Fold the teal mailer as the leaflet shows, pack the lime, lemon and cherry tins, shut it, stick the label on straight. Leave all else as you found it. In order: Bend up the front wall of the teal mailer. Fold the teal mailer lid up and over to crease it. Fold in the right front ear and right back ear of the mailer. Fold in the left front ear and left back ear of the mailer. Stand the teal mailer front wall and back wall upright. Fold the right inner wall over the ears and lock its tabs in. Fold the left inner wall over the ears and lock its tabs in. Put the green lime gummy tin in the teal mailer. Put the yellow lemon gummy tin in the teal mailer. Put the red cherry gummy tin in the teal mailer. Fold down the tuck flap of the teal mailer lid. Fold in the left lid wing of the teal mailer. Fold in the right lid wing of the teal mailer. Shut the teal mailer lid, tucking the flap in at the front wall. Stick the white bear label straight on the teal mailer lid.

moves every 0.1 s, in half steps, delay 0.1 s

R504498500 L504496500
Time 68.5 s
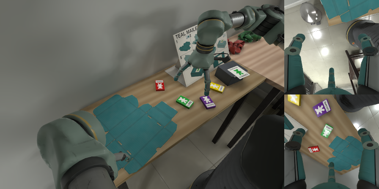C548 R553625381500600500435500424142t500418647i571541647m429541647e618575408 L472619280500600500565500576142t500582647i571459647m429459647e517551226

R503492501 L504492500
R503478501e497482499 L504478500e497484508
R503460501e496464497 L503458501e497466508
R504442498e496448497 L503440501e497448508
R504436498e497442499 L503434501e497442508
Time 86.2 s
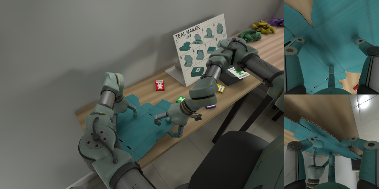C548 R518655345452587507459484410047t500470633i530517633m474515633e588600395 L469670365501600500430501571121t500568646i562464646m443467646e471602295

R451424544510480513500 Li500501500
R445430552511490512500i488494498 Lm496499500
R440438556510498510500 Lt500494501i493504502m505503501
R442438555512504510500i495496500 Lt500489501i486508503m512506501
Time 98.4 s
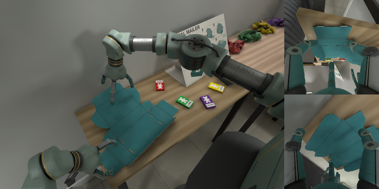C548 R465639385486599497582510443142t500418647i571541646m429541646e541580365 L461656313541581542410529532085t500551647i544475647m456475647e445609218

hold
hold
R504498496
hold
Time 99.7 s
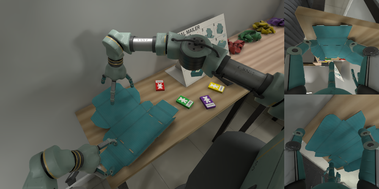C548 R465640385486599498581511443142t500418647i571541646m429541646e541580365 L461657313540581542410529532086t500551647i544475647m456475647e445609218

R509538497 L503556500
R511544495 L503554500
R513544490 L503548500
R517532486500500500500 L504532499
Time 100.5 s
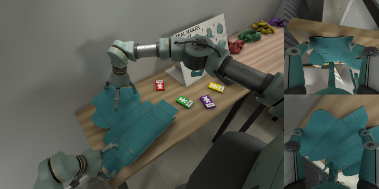C548 R468648382486599496582509443142t500414645i571541646m429541646e545583369 L461666314539581542409527532084t500548646i542471646m456475647e446613219

R563394441485498478500t500506502 Lt500505501
R580384425484496477500t500508503 Lt500506501i504505502
R592388414484496477500t500509503 Li504506502
R600402408486496480500t500508503 Lt500507501i505506502
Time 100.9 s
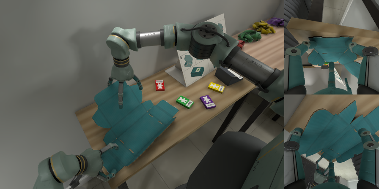C548 R477633373496599490583498444142t500416646i571541646m429541646e549573371 L461666314539582542409527532084t500548646i542471646m456475647e446613219

R603416403486498480500 Lt500507501i506507502
R606436400488498481500 Lt500507501i506507502
R609452397486498480500 Lt500507501i507507502
R608470399486498483500t500501501 Lt500507501i507507502
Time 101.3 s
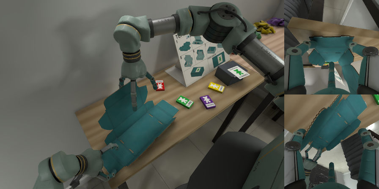C548 R493620358506598484583486446142t500421647i571541646m429541646e558561374 L461666314539582542409527532084t500549647i542473646m456475647e446613219

R609482400485498481500 Lt500507501
R605500401486498483500t500500501 L504526499t500508501i508507501
R602514404488498481500 Li508508501
R598532408488498481500t500501500 Li509508501
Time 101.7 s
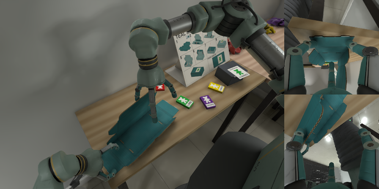C548 R510618342515596477582475448142t500419648i571541646m429541646e566558379 L461666314540582542409528532084t500550647i542473647m456475647e446613219

R592548414488498481500t500501500 L504526499t500508500
R586564419486498483500 Li510508501
R574572427488498484500t500501500 Lt500508500
R554558449492498488500
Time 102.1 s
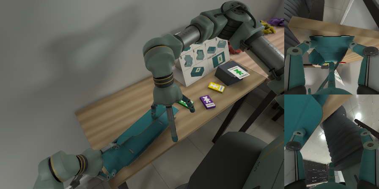C548 R524625329524593472579464450142t500418647i571541646m429541646e569562382 L461666314540582542409528532084t500550647i542474647m456475647e446613219

R531534471t500501500 Li510508500
Lt500508500i511508500
Rt500501500
R501500499 Lt500509501
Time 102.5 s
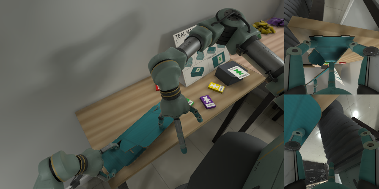C548 R529631324528591470578460452142t500418646i571541646m429541646e568568384 L461666314540582542409528531085t500550646i543474646m456475647e446613219

Li512508501
R497496503
R477470522501500504500
R449444548505500509500
R420424578509502516500 L503522497i513508501
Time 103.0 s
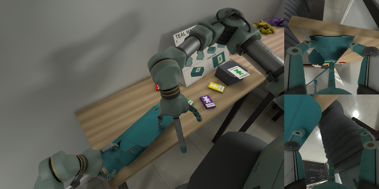C548 R528629325527591470578461452142t500419646i571541646m429541646e568568384 L461666314540582542409528531085t500551647i543474646m456475647e446613219

R397424600512502519500 L503516497
R380440618515504522500 L501512499
R372462626516504523500t500499500 L501506499499500499500
R369490629516504523500 L503506500496500504500i514507500m500498500
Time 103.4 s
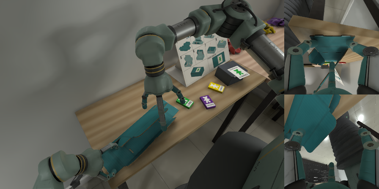C548 R512619340517595475581472449142t500419647i571541646m429541646e568560380 L461665314540582542409529531085t500551647i543476647m456476647e446613219

R372510626516502523500 L503506500488502511500t500508500
R385520614515502519500 L507508502482502519500t500500499i497505499m506502500
R404512599512502516500 L508510503477502525500t500488499i484508497m516508498
R434482567510502513500 L510512505472502529500t500479497i474513493m524513494
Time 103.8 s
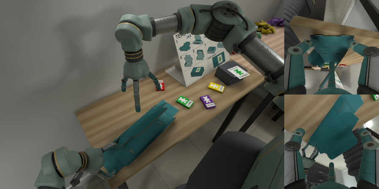C548 R492620359507598482583484446142t500418647i571541646m429541646e560560375 L461666314536586537408526529083t500553646i543477647m460477647e445612221

R470458544504504510500 L513510505469500529500i483508496m515508496
R521484549488518514500 L514506506468500530500t500508501i514491502m485491502
R566536570468534519500 L513502505468500533500t500518502
R601592589453550525500 L511504506468500533500t500521502
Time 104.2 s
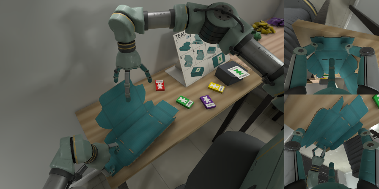C548 R487617368500598482581489442142t500418647i571541646m429541646e556560372 L462668314522595523405516527061t500540645i533482646m467481646e444608230

R618624590443558529500 L508508509467500532500t500515500i510494500
R627638559437564532500 L505510509469500529500t500509500i507495500
R632642521434566532500e727668580 L504508504474500528500t500501500i506496501
R634640481434568532500 L503506500482500519500t500494500
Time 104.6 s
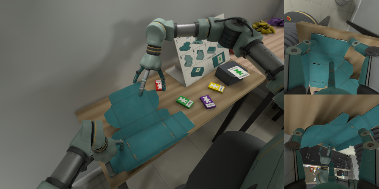C548 R503635380476587457563481425142t500417646i571541646m429541646e583579393 L463669315506600505403504525092t500559646i545474646m456475647e444602242

R627628457437564529500t500502500 Lt500493500
R593592456454548521500t500502501 L502502496t500495500i500499501
R553550472 Lt500497500i498501500
R519516488 Li497502500
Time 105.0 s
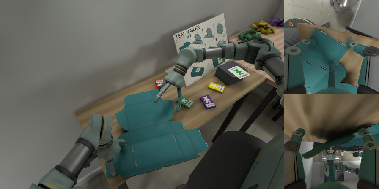C548 R521654375449566445542463417142t500419647i571541646m429541646e618602398 L463669315499600500403499525089t500552646i548473647m457475646e445600248

Rt500499500 L497502497i496502499
hold
Li497501500
R507498496501500499500 Li499500500
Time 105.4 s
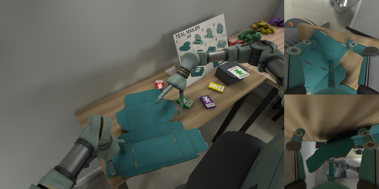C548 R521655374446564445540462417142t500418647i571541646m429541646e622605397 L463669315500600500403500525086t500551646i544474646m456474646e445600248

R541500486512500489500 L503500497504500502500
R580504474525500477500 L504498496507500502500i501500500m499500501
R613508468538500464500 L504498496513500505500
R626512464545500457500 L504498496515498505500
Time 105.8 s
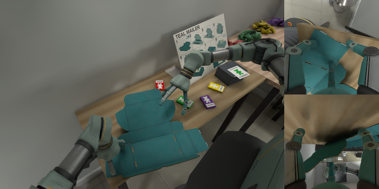C548 R528656372451571450537465414142t500418647i571541646m429541646e626603397 L463669315499600502403499525086t500551646i544475646m456474647e445600247

R620516475551500449500 L503498494515498505500
R605518489557500444500 L502498496515500505500i500499501
R575520512561500440500 L502498496511500503500i500498501m501501499
R546520531561500440500e405438516 L500500497
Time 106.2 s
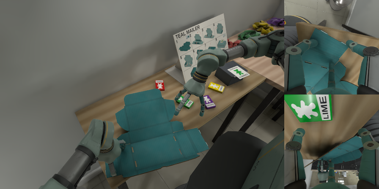C548 R547659369473592472530480407142t500418647i571541646m429541646e633594396 L463668315496600509403494524086t500551646i544476646m455474647e444601244

R514514541548500455500 Li500497501
R489506544
R473500542 Li500497501
R463498543
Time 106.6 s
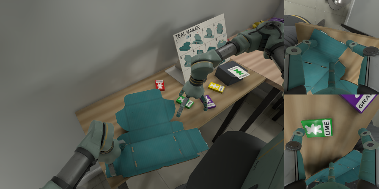C548 R550662376495600495527497404142t500418647i571541646m429541646e620586398 L463668315496599510403494524086t500551646i544475646m456475646e444601242

R455498548 Li500498501
R445498555 Li500498501
R435498559 Li500497501
R426498561 Li500497501
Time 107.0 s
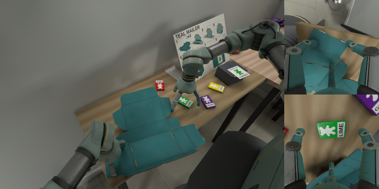C548 R544662384496600496527497404142t500418647i571541646m429541646e614585398 L463668315496599510403493524086t500551646i544475646m456475646e444601242

R419496560 Li500498502
R416496557
R413496554
R412498550
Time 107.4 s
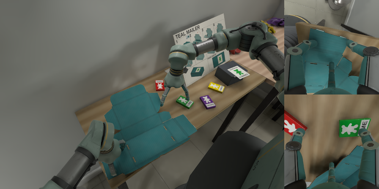C548 R531662394496600496528497404142t500418647i571541646m429541646e604586398 L463668315496599510403493524086t500551646i544474647m456475646e444601242

R412498544
R415498539
R424496533 Li501499500
R434496526
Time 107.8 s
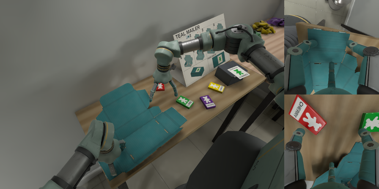C548 R519662400496600496528497404142t500418647i571541646m429541646e590587396 L463668315496599510403494524086t500551646i544474647m456475646e444601242

R449496518
R461498512
R476498506
hold
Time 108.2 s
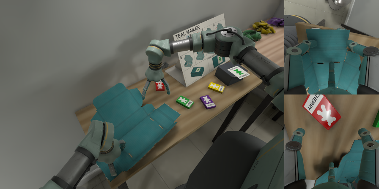C548 R509662404496600496528497404142t500418647i571541646m429541647e580588393 L463668315496599510403494524086t500551646i544474647m456475646e444601242

Li501500500
hold
Rm499501500
Li501500501
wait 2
R514488503 L500496497
R522474509500498500500 L500488497
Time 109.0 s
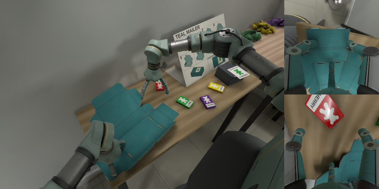C548 R508662404496600496527497404142t500418647i571541646m429541647e579588392 L463668315496599510403494524086t500551646i544474646m456475646e444601242

R525444518500490500500 L501476499
R519422520501482501500m500499500 L501464499
R511430514501482501500 L501468499i499501500
R505454509 L501478499
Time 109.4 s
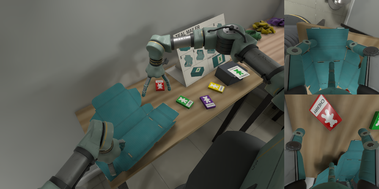C548 R511658406496600496530497405142t500418647i571541646m429542647e582584393 L463666315496599511403493524086t500551646i545474647m456475646e444600242

R503482503500494500500
hold
hold
hold
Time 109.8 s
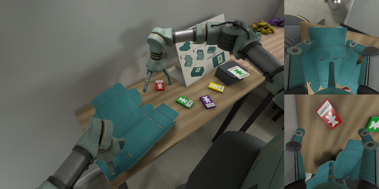C548 R511651408495600496536498407142t500418647i571541646m429541647e582581393 L463663315496599511403493524086t500551646i544475647m456475646e444599242

hold
hold
R503496497
R503496497 L500498497
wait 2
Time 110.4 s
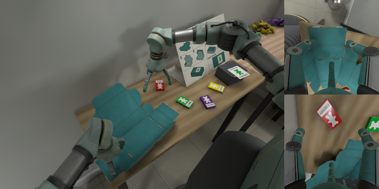C548 R511651408495600496536498407142t500418647i571541646m429541647e582581393 L463663315496599511403493524086t500551646i544475647m456475646e444598242

hold
R501458504500488503500 L511496500513510496500t500496500i497502499m504502500
R498422510501474504500 L520496503524520491500t500488500i490506499m511506500
R481394504503462506500 L527496508534528487500t500488500i490506500
R462396486503458506500 L529496508537532487500t500488500i490506500m510506500
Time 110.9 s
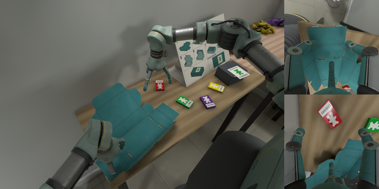C548 R511647409495600496541498409142t500418647i571541646m429541647e583579393 L464663316498599516404494527076t500546646i541477646m460477646e444600239

R436418461501458504500 L529496511540532487500t500488500i490506500m510506500
R418444442501460504500 L529496511540532487500t500488500i490506500m510506500e503534439
R406472426501464504500 L529498511541532486500t500488500i490506500m510506500e506534442
R401490421501470504500 L529498511541534486500t500488500i490506500m510506500
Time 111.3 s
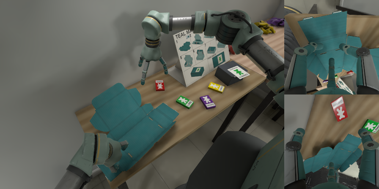C548 R503633405493600495560500420142t500418647i571541646m429541647e576571389 L469663318509593535410493542046t500530647i528484647m473484646e444605230

R401504415501474504500 L531498512540534487500t500488500i489506500m510506500
R402510414500476503500 L531496512540534487500t500488500i489506500m510506500
R402514414501478504500 L531496512540532487500t500495500i490505500m509505500
R402516414501478504500 L531498512539532486500t500496500i495503500m505503500
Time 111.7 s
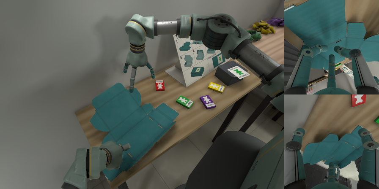C548 R487632393492600495572502430142t500418647i571541646m429541647e562572381 L474663320523583551418489556018t500514647i516491647m485491647e445610221

R402516414501480504500 L531498512539532486500i498501499m502501499
R409516418501480504500 L529498514539530486500t500493497i493504496m506504496
R435510440501486501500 L522498509529522490500t500499500i499501500m501500500
R466506464 Lt500497498i495503498m505503498
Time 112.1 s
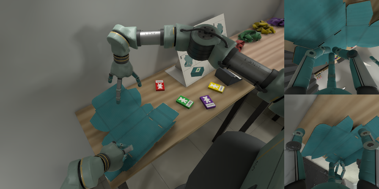C548 R473635381491599494578503438142t500418647i571541646m429541647e547575370 L478662322537571560426483566007t500511647i510494646m490494646e447616217

L508496503t500493497i491505495m509505495
L506496503503502500500t500502501i501499501m499499501
hold
hold
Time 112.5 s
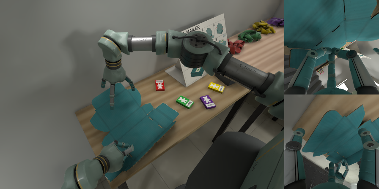C548 R467636375491599494581504442142t500418647i571541646m429541647e542577364 L480662323544563564431479569000t500508646i507496645m493496645e448619216

hold
hold
hold
hold
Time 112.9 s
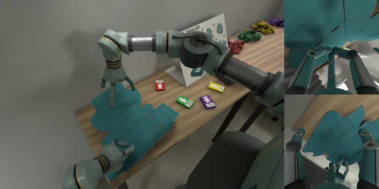C548 R467636375491599494581504442142t500418647i571541646m429541647e542577364 L480662323544563564431479569004t500510647i508495646m491495646e448619216

R508498503 L507498502
hold
hold
R507498499
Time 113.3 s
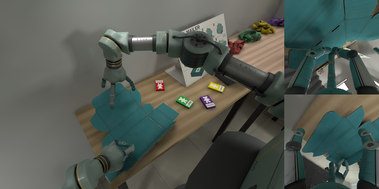C548 R467636376491599494581504442142t500418647i571541646m429541647e542577365 L480662323544563564431479569004t500510647i509495646m491495646e448619216

hold
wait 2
R509500495499498499500 L504516499
R510504490 L504532499
R512510489 L503542497
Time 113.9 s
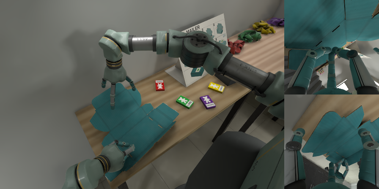C548 R467636376491599494581504442142t500418647i571541646m429541647e542577365 L480662323544563564431479569004t500510647i509495646m491495646e448619216

R510516490 L501538499
R510516493 L503532500
R512514492 L503528500
R514510492 Li506499502
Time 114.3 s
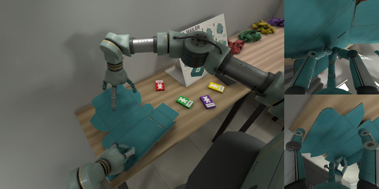C548 R468639374492600494582503442142t500418647i571541646m429541647e543578366 L480668323544563564431479569002t500510647i503496644m490494647e449622216

R516504488497500497500 L506520503i509498504
R519486477495500494500 Li513497506m503501499
R521464458492498491500t500501500 Li516497507
R529438437492498488500 Li518496507
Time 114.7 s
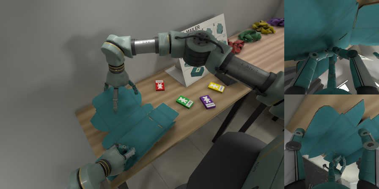C548 R470639371494600493582501442142t500417647i571541646m429541647e544578367 L480669323544563563431479569003t500511647i499497642m487494648e449622216

R536422416490498487500 Li520496508
R547416401490498487500t500501500 Li522495508
R553420393489498486500 Li524495509
R560432391489498486500 Li526495509
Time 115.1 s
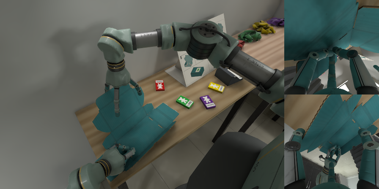C548 R475628359500599488582493443142t500418647i571541646m429541647e546570367 L480669323544564563431479569003t500511647i499497642m487494648e449622216

R565442392489498486500 Li528494509
R575456396489498486500 Li530494509
R579466406489498486500 Li531493509
R563480435 Li533493509
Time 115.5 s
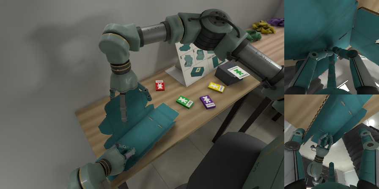C548 R484619344507598483582485445142t500418646i571541646m429541647e549562367 L480669323544564563431479569003t500511647i500497643m488494648e449622216

R538488464 Li534493509
Rt500499500 Li535493509
R506498497 Li536492509
R503498500499500499500 Li537492509
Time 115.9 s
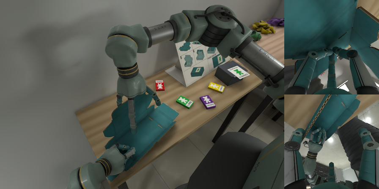C548 R492617335511597481581480446142t500418646i571541646m429541647e552560369 L480669323544564563431479569003t500511647i502496644m489494647e449622216

Rt500501500 Li538492509
Li539492508
R506500497 Li540492508
R526500475496500496500t500501501 Li540492508
R552500451495498491500 Li541492508
R573506431490498487500 Li541492507
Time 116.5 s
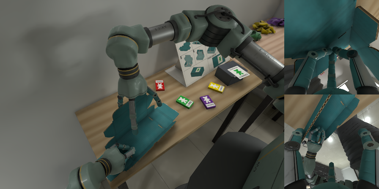C548 R494617333512597479581478446142t500417646i571541646m429541647e552561369 L480668323544564563431479569003t500511647i505495646m490495647e449622217

R582514423490498487500 Li542492507
R582526420489498486500t500502500 Li542492506
R579536423489498486500 Li542492506
R574548427489498486500 Li543492506
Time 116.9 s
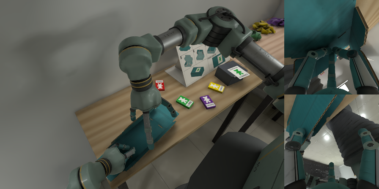C548 R506619321519595475580470448142t500418647i571541646m429541647e555562372 L480668323544564563431479569004t500511647i506495646m490495647e449622217

R563548438490498487500
R523518478495500494500 Li543492506
R478478526503500503500t500502501 Li544492506
R431450573508502512500 L501520501
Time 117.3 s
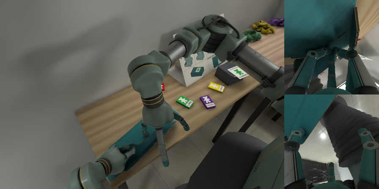C548 R514625313525593472578464450142t500417646i571541646m429541647e554569374 L480668323544564564431479569003t500510647i506496646m491495647e449622216

R402442600512502519500t500502501 L503516500
R383458618514502520500 L501510501
R376478628515502522500 L503506500
R376506636515502522500 L500500500
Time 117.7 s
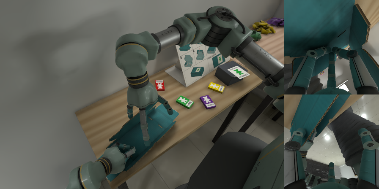C548 R499618328516596477581474447142t500419647i571541646m429541647e554562371 L481667323544564563431479569005t500510647i510495647m491495647e449622217

R386524632516502520500t500499500 L500496497i539493504
R419526601512502516500 Li535494503
R454516559 Li531494503
Li527495502
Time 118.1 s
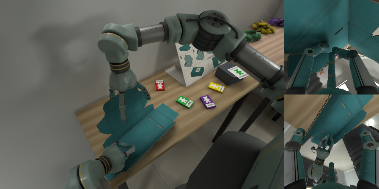C548 R482621347506598483582485445142t500418647i571541646m429541647e549563367 L480665324544563564431479569012t500510647i520495649m491495647e448621217

R498500507 Li524496502
Li522497502
Li519496503
Li517496503
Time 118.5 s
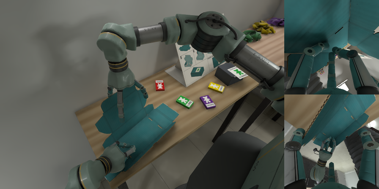C548 R481621348505599484582487444142t500418647i571541646m429541647e548564366 L481665324544563564431478569012t500510647i521497649m491495647e448621216

Li514496503
R500500500 Li512496503
R499500499 L500508497i511496503
Li510496502
Li508496502
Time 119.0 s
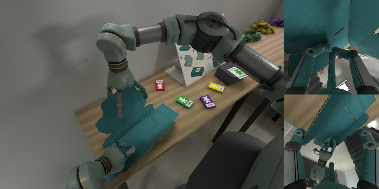C548 R480621348505599484582487444142t500418647i571541646m429541647e548564366 L480666323544563564431479569011t500510647i518497649m491495647e448621216

Li507496502
Li506496502
Li504496502
Li503495501
R493502510501500501500 L502500496494496500500t500507500i509491501m494496500
R464508529505502506500 L495488491483488505500t500515500i517486499m487492500
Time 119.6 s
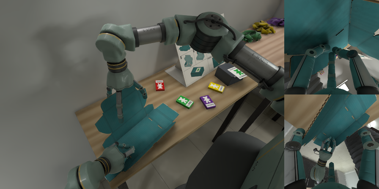C548 R480621348505599484582487444142t500418647i571541646m429541647e548564366 L480666323544563564431479569009t500511647i515496648m491495647e448621216

R445504544505502509500 L488478487470478509500t500522500i527479498m481489500
R449474537 L479470484460472513500t500525500i536476496m478487500
R483450538500504508500 L475468482456468514500t500526500i541475493m476486500
R539452556488516511500 L475468482453468514500i536480493
